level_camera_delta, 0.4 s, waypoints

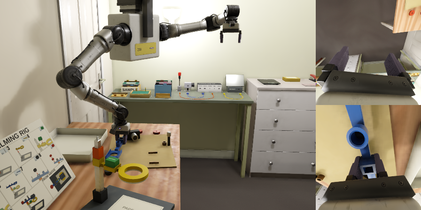R -207 632 1454, 0 100 0, -99 0 13, 31. L 441 99 1741, -1 100 -8, -93 2 37, 94. Base. Camera 691, 0 28 96, 100 0 0

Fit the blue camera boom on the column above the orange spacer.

R497423437500479500491 L500500499 B500500500
